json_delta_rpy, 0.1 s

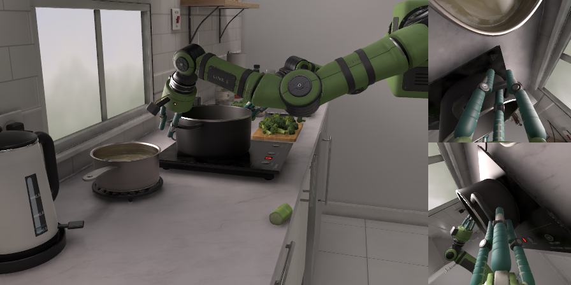R 535 -83 132, 60 54 -60, -25 -58 -77, 24. L 694 189 133, 41 -33 -85, 91 22 35, 24. Camera 229 1280 422, 28 -92 -27, -96 -29 0

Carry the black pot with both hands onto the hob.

{"right": {"grip": 0.45}, "left": {"position": {"x": -0.3, "y": 1.0, "z": 0.7}, "grip": 0.45}}
